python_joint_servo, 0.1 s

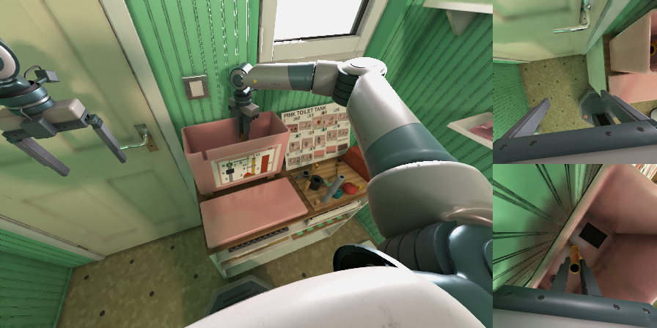R joints 96 33 -101 84 -85 83 -65, 693 -217 992, 0 -1 -100, -91 -42 0, 24. L joints 105 49 -89 110 -76 98 -118, 554 264 1134, 0 0 -100, 0 -100 0, 128. Torso joints 746. Base. Head -20 48. Camera 131 -26 1469, 63 -23 -75, -34 -94 0
right.servo_j([1.669, 0.584, -1.758, 1.458, -1.482, 1.448, -1.140])
right.gripper.move(0.024)
left.servo_j([1.836, 0.856, -1.558, 1.922, -1.334, 1.709, -2.057])
left.gripper.move(0.128)
torso.move(0.746)
base.move(0.000, 0.000, 0.000)
head.move(-0.348, 0.838)

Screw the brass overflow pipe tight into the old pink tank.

right.servo_j([1.681, 0.582, -1.778, 1.456, -1.468, 1.439, -0.691])
right.gripper.move(0.000)
